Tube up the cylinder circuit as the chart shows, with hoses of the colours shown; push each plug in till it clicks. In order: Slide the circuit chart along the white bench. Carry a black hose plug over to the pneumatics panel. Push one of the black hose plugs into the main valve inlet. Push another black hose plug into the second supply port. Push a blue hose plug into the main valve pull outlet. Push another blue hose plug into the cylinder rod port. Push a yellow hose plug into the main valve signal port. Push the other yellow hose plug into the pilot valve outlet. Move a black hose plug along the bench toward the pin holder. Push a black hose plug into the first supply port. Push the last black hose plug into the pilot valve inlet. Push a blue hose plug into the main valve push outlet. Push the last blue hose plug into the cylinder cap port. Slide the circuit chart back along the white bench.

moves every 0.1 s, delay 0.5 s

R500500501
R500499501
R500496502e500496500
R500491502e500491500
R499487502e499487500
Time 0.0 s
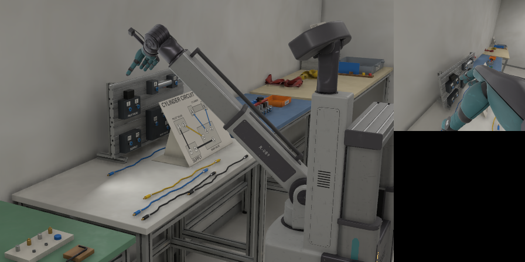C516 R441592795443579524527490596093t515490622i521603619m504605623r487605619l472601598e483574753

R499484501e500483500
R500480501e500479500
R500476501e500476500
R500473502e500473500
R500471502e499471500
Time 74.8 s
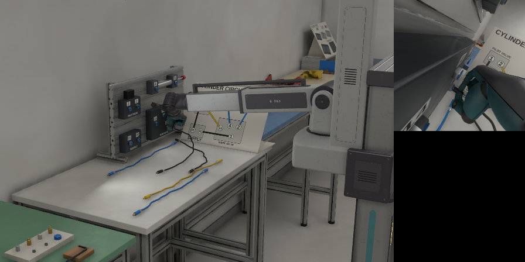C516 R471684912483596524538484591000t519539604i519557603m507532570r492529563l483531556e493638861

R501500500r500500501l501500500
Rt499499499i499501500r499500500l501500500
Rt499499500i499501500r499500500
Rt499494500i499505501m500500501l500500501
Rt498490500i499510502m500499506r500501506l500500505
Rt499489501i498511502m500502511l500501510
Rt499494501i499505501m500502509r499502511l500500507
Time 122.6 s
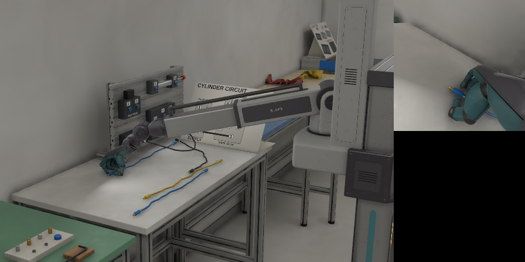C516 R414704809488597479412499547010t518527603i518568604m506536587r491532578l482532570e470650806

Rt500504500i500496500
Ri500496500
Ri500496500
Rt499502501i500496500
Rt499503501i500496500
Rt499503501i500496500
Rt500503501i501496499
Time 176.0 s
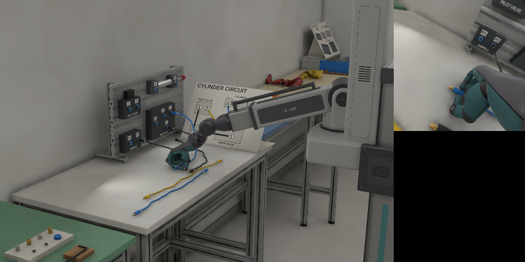C516 R480704826488597477411500546002t518532603i518562604m507536586r491532578l482532570e535649822

Rt500508497i501492495m500498496r500499496l501500497
Rt500511494i502488492l502499496
Rm500498496r500499496
Rt501512494i503487492m500498496r500499496l502499496
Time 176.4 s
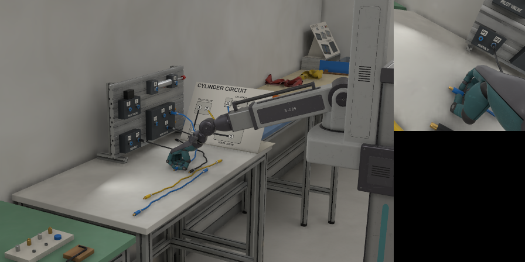C516 R480704826488597477411500546000t518534602i519558603m507536586r491532578l482532570e535649822

Rm500498496r500499496l501499496
Rt500511494m500499496r500499496l501499496
Rm500499496r500499496l501499496
Rm500499496r500499496
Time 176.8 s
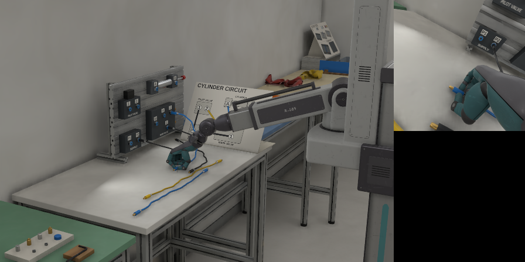C516 R480704825488597477411500546000t519537602i519558603m507535583r492531576l483532567e535649822

R499501501498501501500t501516490i504483489m500499496r500499496l500500498
R499498501496502502500t501517489i504482488m500499496r500499496
R499493501494502503500t501518488r500499496l500501499
R500488501492502505500t501516488i503484489m500500497r500500496l500501499
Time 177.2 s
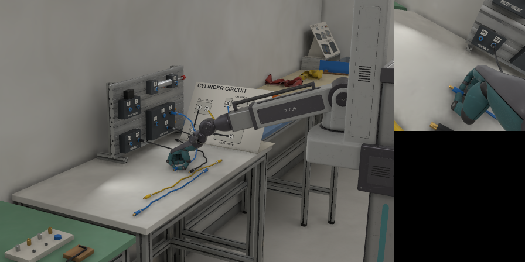C516 R480704826488597477411500546000t519537603i519557603m507533579r492530572l484530563e535649822

R503483505490505506500t500512491i502489493m500500497r500500496l500501498
R509476513490510505500t500508494i501493496r500500496
R513472522491513504500m500501498r500500497
R514472532493516503500t500509492
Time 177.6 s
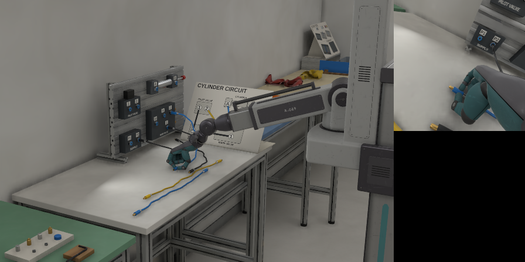C516 R480704825486596475412500547000t519537604i519556603m507532574r492528568l483530559e536649823

R513474540495518501500t501511491i502490494
R511477544495518500500t501513489i502488492
R509478548496518500500t501515488i503487491
R508478549498518499500t501517486i502485489
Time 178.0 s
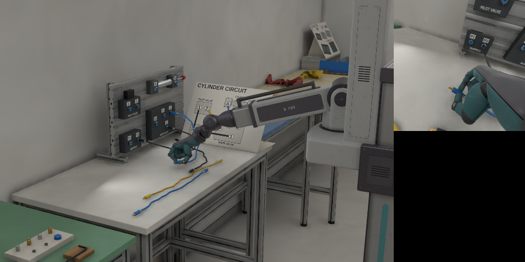C516 R481696827477590464416500555000t518537604i520556603m507532571r492528565l483531557e541645826

R507478549499518498500t502519485i503484488
R505477549499517497500
R505475549500516496500
R505473548500516495500i504484489
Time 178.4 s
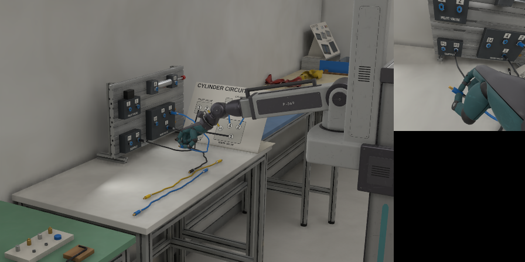C516 R486684843465586463433504574000t518537604i520556603m507532569r492528564l483531556e548636834

R506472547500516493500
R506471545501516492500
R506469545501516492500
R506467544500515491500
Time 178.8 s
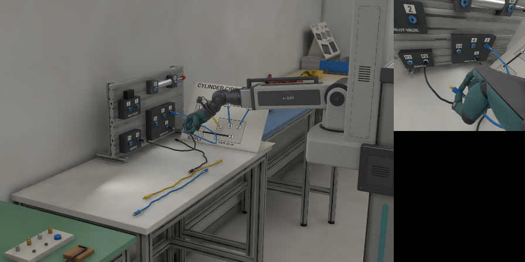C516 R489674865458586470455509589000t518538604i519556603m507532570r492528564l483531556e548627845

R506468542499514491500
R506469540499513492500
R505472537499512492500t502518484
R504475533499511493500
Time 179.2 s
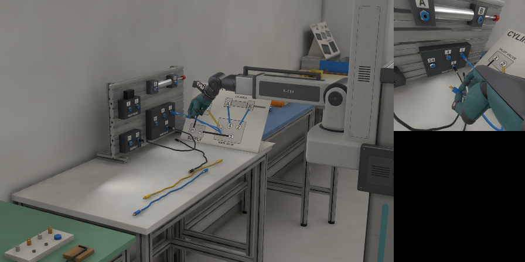C516 R492661885460589480478512597000t518538604i519556603m507532570r492528564l483531556e543615856

R503478529499510494500
R503482527498509495500
R503485523498507496500t501515487i503488493
R502489519499506497500t500510490i502492496m500500499r500500498l501500499
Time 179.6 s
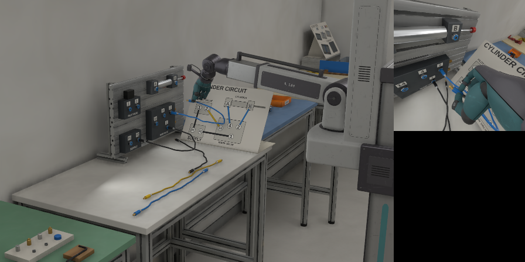C516 R496647903467593486501515599000t518538604i519556603m507532570r492528564l483531556e536600869

R501493513500504498500t500508492i501494497l501500500
R500496506
R500499502m500500501
R500500501500500500500
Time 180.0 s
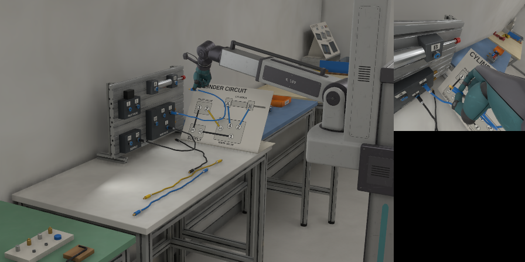C516 R498638917474596488518517597000t519538604i519556603m507532570r492528564l483531556e529590880

hold
hold
hold
hold
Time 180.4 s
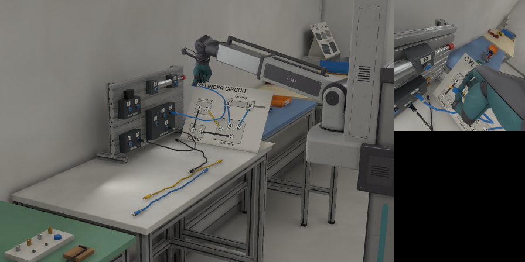C516 R499634922476596489524517596000t518538604i519558604m507532569r492528563l483531555e527586885

hold
hold
hold
R491500503499504498500
